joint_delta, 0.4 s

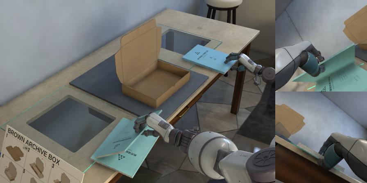R joints 22 59 -26 111 -83 -42 131, 689 -385 17, 90 1 -43, 43 1 90, 15, tips 21 36 152, 28 71 154, 5 73 155. L joints 73 95 -76 123 -43 -46 128, 661 518 148, 75 9 -66, -65 -8 -76, 1, tips 23 -41 152, 35 -62 154, 6 -63 154. Torso joints 402. Base. Camera -13 1313 1102, 53 -61 -59, -78 -63 -4

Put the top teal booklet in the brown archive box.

R499503502504529509482485t503524493i501479491m502485493 L593519584513825604240499t502473490i494518491m501509495 B500500500
